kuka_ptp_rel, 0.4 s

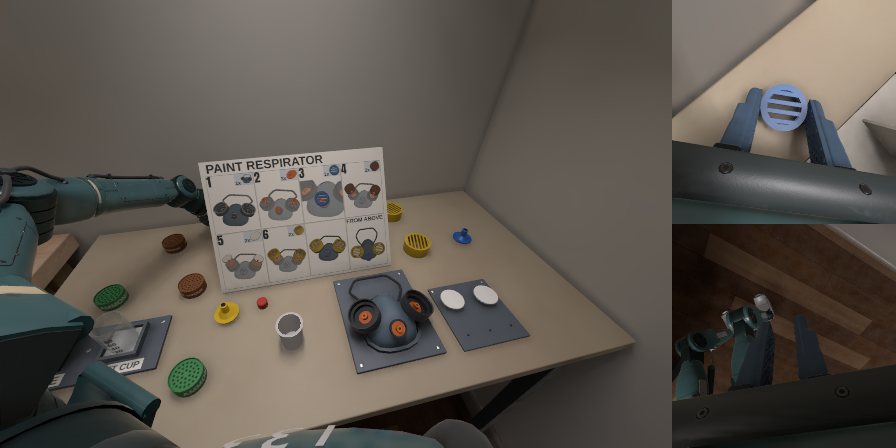R joints 90 98 -84 129 -87 96 -134, 291 -402 1004, -1 -2 -100, -24 -97 2, 19. L joints 86 67 -118 59 137 -34 -50, 562 541 863, 56 -18 -81, -30 -95 0, 39. Torso joints 410. Base. Head 23 38. Camera 109 34 1350, 72 31 -62, 39 -92 0

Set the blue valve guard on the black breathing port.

R: PTP_REL {A1 -0.02, A2 -0.06, A3 -0.02, A4 -0.09, A5 -0.01, A6 -0.01, A7 -0.03}
L: PTP_REL {A1 2.61, A2 15.00, A3 0.38, A4 13.76, A5 -7.51, A6 0.00, A7 0.50}
L: GRIP(37.0)
